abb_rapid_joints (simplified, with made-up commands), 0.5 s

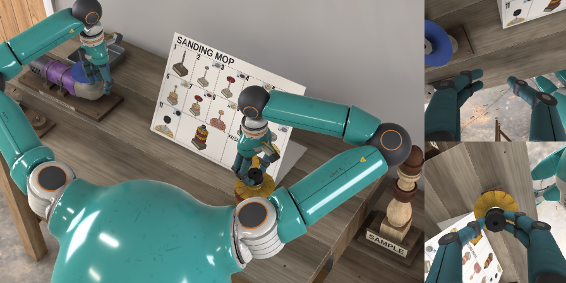R joints 125 82 -63 139 120 -95 -54, 320 -178 183, 1 -2 -100, -80 60 -2, 28, tips 0 -24 146, 12 22 147, -12 21 146. L joints 124 82 -70 98 -71 105 -82, 501 280 228, 0 0 -100, -64 -77 0, 42, tips 0 30 145, 12 -29 146, -12 -29 147. Torso joints 374. Base. Camera -793 -400 1468, 67 20 -72, 25 -97 -3
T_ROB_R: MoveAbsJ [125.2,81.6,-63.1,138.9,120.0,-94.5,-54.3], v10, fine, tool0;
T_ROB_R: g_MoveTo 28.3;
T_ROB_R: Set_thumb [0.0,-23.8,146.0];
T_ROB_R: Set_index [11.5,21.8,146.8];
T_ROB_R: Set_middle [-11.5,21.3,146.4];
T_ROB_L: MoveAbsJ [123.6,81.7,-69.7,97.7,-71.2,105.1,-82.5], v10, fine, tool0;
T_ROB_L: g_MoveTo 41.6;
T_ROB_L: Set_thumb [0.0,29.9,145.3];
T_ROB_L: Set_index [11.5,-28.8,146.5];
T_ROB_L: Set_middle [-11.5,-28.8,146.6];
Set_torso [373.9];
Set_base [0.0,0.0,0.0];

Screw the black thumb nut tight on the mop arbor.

T_ROB_R: MoveAbsJ [131.4,82.7,-70.3,138.9,120.8,-91.7,4.3], v60, fine, tool0;
T_ROB_R: g_MoveTo 13.3;
T_ROB_R: Set_thumb [0.0,-9.2,141.4];
T_ROB_R: Set_index [11.5,10.0,143.8];
T_ROB_R: Set_middle [-11.5,14.3,144.4];
T_ROB_L: MoveAbsJ [123.7,81.8,-69.7,97.7,-71.1,105.2,-82.5], v10, fine, tool0;
T_ROB_L: g_MoveTo 42.3;
T_ROB_L: Set_thumb [0.0,30.3,145.3];
T_ROB_L: Set_index [11.5,-29.3,146.4];
T_ROB_L: Set_middle [-11.5,-29.2,146.5];
Set_base [0.0,0.2,0.0];
